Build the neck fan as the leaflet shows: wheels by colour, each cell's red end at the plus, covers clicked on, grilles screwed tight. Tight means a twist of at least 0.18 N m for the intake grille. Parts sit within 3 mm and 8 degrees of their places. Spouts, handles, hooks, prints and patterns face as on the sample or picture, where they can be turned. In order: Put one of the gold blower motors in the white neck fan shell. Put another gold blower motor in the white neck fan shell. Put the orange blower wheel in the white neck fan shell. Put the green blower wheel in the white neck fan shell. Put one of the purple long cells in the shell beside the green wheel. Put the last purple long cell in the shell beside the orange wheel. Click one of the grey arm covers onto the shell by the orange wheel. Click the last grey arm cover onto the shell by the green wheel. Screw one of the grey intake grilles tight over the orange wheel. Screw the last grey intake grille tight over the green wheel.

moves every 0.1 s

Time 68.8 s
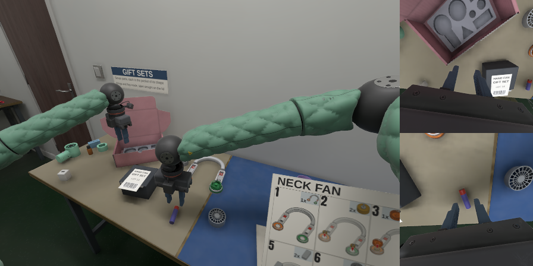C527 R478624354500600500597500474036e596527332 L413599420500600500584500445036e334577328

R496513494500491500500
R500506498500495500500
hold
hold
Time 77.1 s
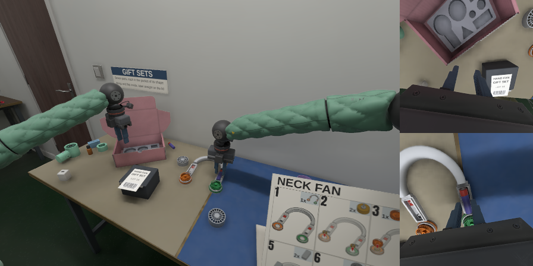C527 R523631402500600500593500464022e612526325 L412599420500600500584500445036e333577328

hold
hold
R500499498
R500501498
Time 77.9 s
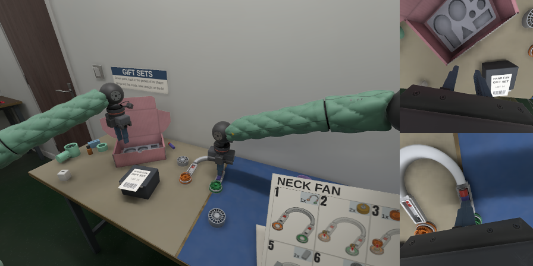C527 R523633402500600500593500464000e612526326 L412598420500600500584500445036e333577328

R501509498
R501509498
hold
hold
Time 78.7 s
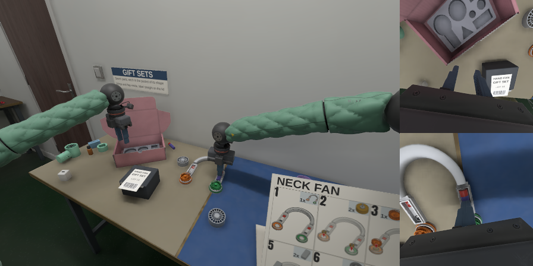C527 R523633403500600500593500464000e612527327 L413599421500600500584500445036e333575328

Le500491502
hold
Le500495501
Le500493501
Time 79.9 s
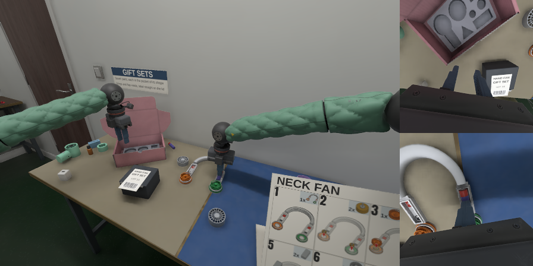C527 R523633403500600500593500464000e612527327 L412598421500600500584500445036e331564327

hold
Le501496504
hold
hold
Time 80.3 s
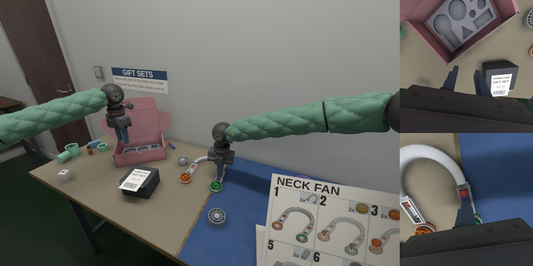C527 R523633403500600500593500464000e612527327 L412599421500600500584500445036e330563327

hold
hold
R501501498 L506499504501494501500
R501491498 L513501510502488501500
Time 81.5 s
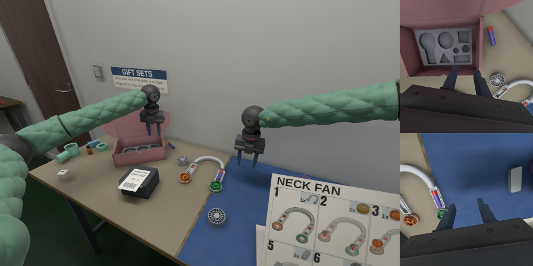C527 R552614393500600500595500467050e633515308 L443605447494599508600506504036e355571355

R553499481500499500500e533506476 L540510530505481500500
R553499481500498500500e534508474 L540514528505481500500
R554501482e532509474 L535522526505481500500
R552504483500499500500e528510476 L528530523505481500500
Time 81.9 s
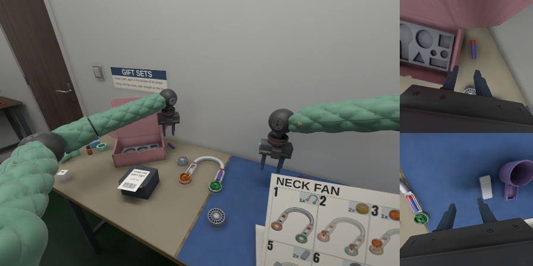C527 R574614385500600500595500469050e649515294 L459613460491599512594505533036e370575366

R546508485500499500500e523511480 L517535517505481499500
R535511487500498500500e517514487 L508532510505482499500
R521513491 L502526504505484499500
R510513495500499499500 L500518501504487499500
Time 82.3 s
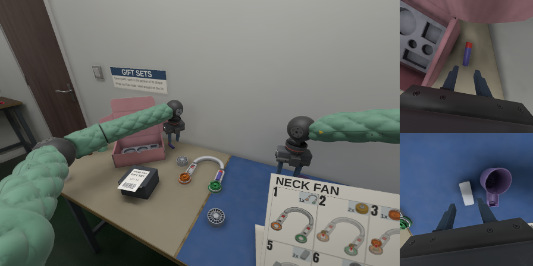C527 R587620381500600500596501471050e658518285 L462626464488598516583501556036e376581369

R503508498 L499508500503492500500
L500501499501497500500
hold
hold
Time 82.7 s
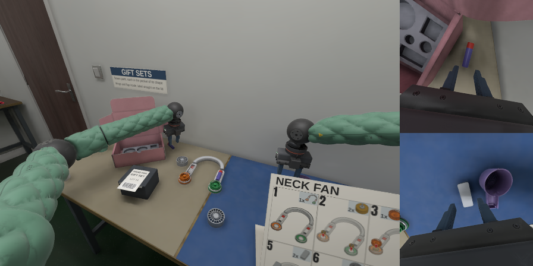C527 R587621381500600500596500472050e658519285 L462628464488598517580500560036e376583369

hold
hold
R500499499 L499498499
R499499499
hold
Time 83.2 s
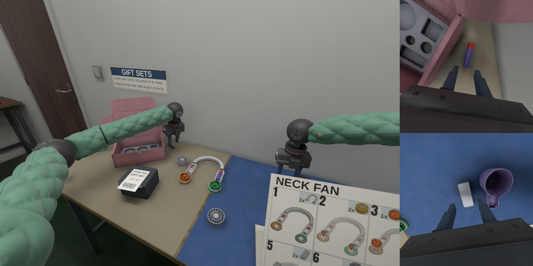C527 R587621381500600500596500472050e658520286 L462628464488598517580500560036e375582369

R500499499
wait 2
L498502502
L495508506500501500492
L493514508
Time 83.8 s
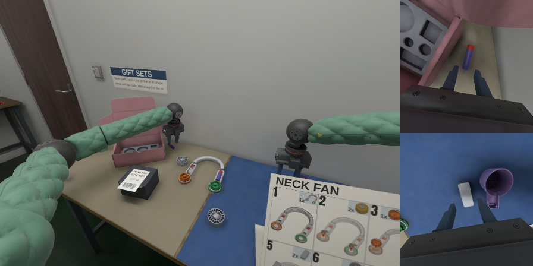C527 R587621381500600500596500472050e658520286 L461629466488598516581500559036e376583369

L494516507501501500500
L496514505501501500500
L497509502500501501500
L499503500
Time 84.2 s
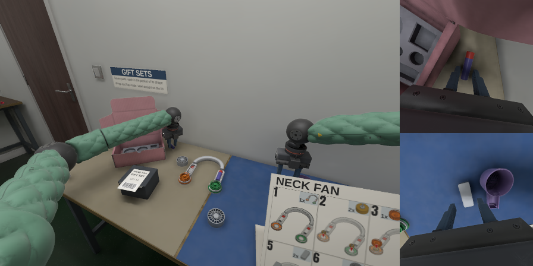C527 R587621381500600500596500472050e658520286 L458636468488598517581500558028e376585368

hold
L501498499500500500492
hold
hold
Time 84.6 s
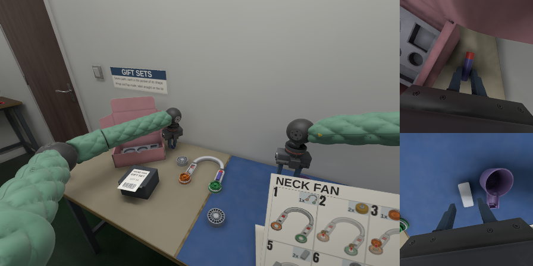C527 R587621381500600500596500472050e658520286 L458636469488598517582501558020e376585368

L500498499501500500492
hold
L500497499500500500493
hold
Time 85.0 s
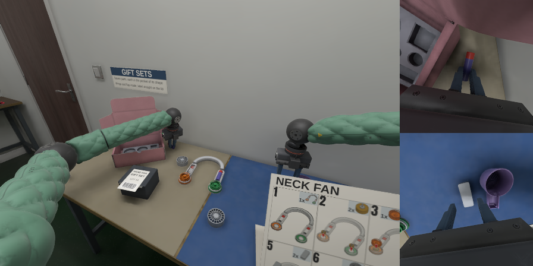C527 R587621381500600500596500472050e658520286 L458636469488598517582500558016e376585368

L501498499500500500493
hold
hold
hold
L502491496
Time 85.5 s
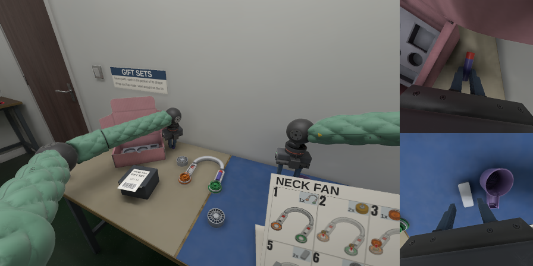C527 R587621381500600500596500472050e658520286 L458636469488598517582500558016e376586368

L505483492
L509474486
L513469480500502500500e504493504
L518471472500506500500e501493502
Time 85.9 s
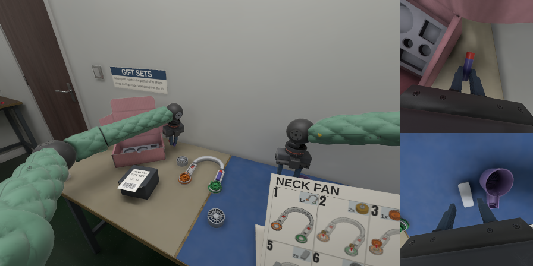C527 R587621381500600500596500472050e658520286 L462628464488598517582500557016e375583368

L521475466499510500500e500495501
L522483463498514499500e499498500
L520490463498516499500
L519494463499518500500
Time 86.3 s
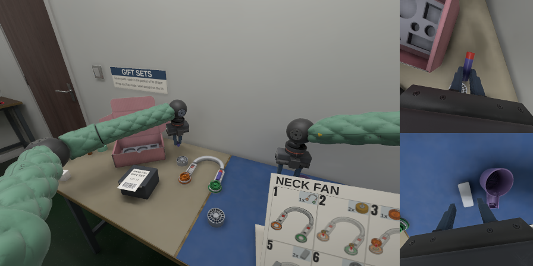C527 R587621381500600500596500472050e658520286 L470620449492598518592500540016e371580367

L519496463499518500500
L519498462499518500500
L519498461499518499500
L518499462499518499500
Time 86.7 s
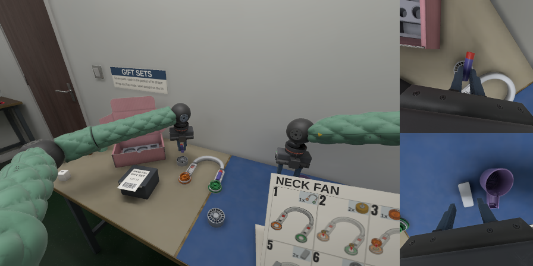C527 R587621381500600500596500472050e658520286 L478620433497598519599500514016e368581365

L518501463500518500500e499502499
L518504463500519500500e501502500
L516506467500518500500
L513511473501518500500
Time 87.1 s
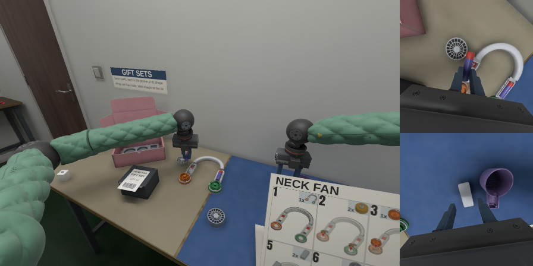C527 R587621381500600500596500472050e658520286 L485622418503598519599500487016e366581363

L509513481501517500500
L506513489501515500500
L503510495501512500500
L502505498
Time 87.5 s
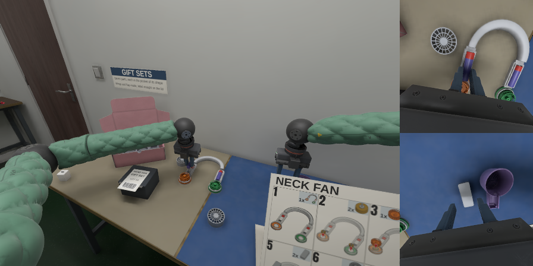C527 R587621381500600500596500472050e658520286 L488628413507598520594501465016e365583362

hold
L500498499500500500500
hold
L500499499
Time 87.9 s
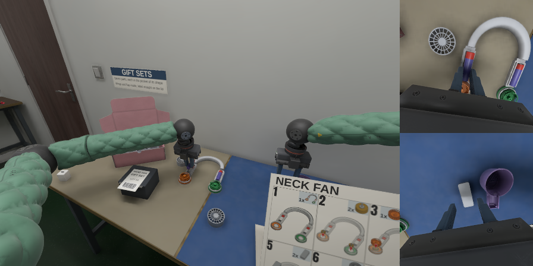C527 R587621381500600500596500472050e658520286 L488628413507598519593500464016e365583362

L500503499502500499500
L500507499505501498500
L500508499506501497500
L500507500505501498500
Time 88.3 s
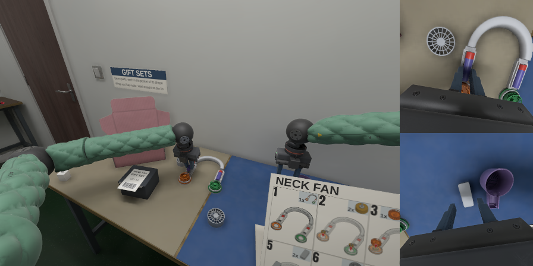C527 R587621381500600500596500472050e658520286 L488631413510596524593500463016e363584360

L500504499503500499500
L501502498
L500501498
L500500497499500500500
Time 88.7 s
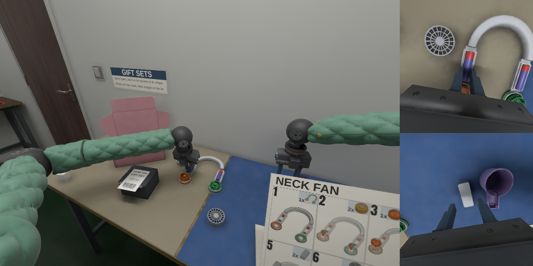C527 R587621381500600500596500472050e658520286 L488633413511596527593500463016e362585359

L500501497497500501500
L500502498494500503500
L500503499495500503500
L501504500497500501500
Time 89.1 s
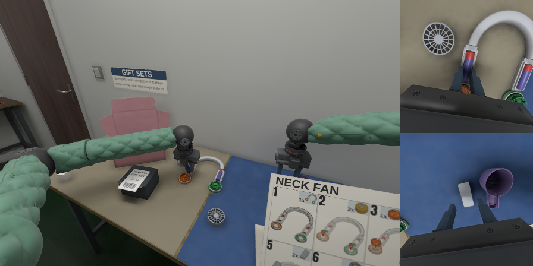C527 R587621381500600500596500472050e658520286 L488634413508597521593500463016e364586361

L500506500
L500507500
L500508500
hold
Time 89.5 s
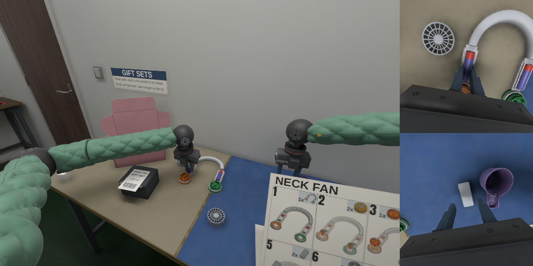C527 R587621382500600500596500472050e658520287 L488634413508598520593500463016e364586361

hold
L500503499500500501506
L500499499500500501510
L500498499500500500506
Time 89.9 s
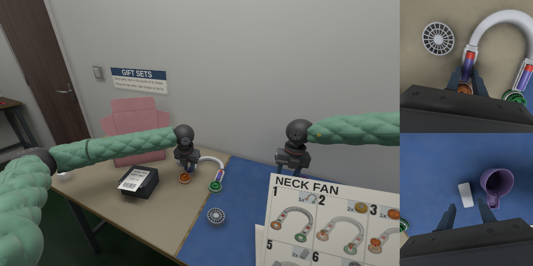C527 R587622382500600500596500472050e658520287 L488634413508598519593500463026e364586361

L500497499500500500500
L501494500497500501500e509497507
L502489502493500503500
L502489504489500505500
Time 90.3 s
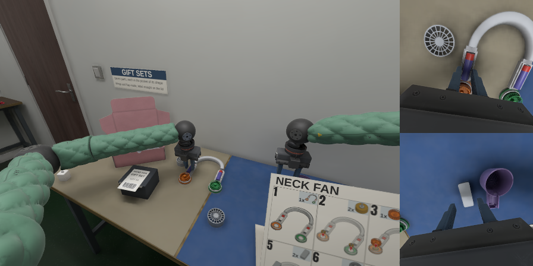C527 R587621381500600500596500472050e658520286 L488632414505599512593500463022e366584363

L503491505487500505478
L503494504490500504500
L502497501496500502500
L500501499499500501500
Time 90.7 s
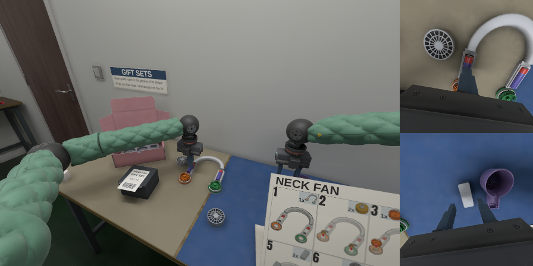C527 R587621381500600500596500472050e657520286 L489631415500600500593500463000e372584366

L500504499
L500506499
L501506499
L500508499
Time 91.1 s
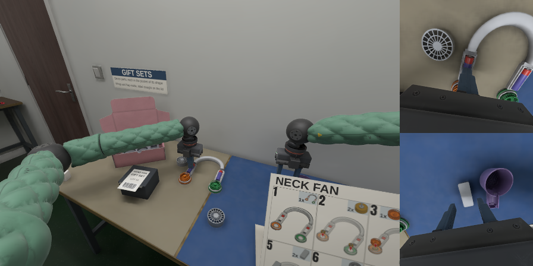C527 R587621381500600500596500472050e658520286 L489633416500600500593500463000e372585367

L500510499
L500508499
hold
hold
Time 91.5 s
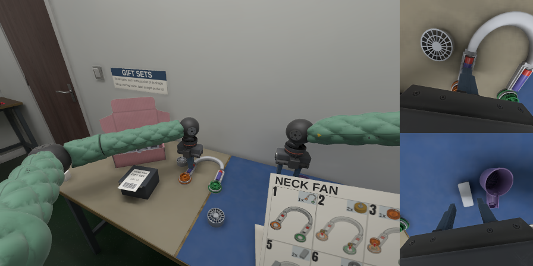C527 R587621382500600500596500472050e658520287 L489633416500600500593500463000e372586367

R500504500500500500490 L500500499
R500511500 L499491499
R500518500 L497475500500498500500
R501522499 L492460501500495500540
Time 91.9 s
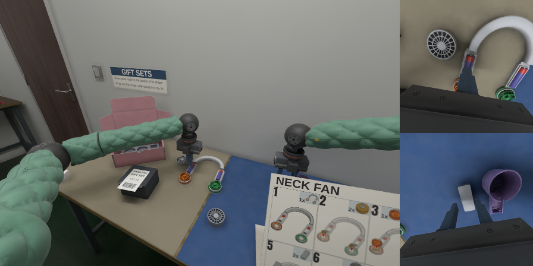C527 R587627382500600500596500472040e657522287 L488627416500600500594500465000e372584366

R501523497e496516511 L480456505501493500540e492483497
R501522497e496515511 L468460509501491500540e485482493
R499516499500499500500e496513510 L458467513500490500540
R500511499e497511508 L452476516499490500535
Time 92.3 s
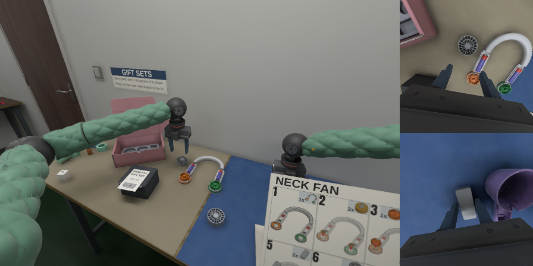C527 R586636382500600500596500472040e657527290 L473612421500600500597500477073e364576363

R501505499 L450483517500490500500
R501501499 L449487517500490500500
L449489516500491500500
L449489516500491501500
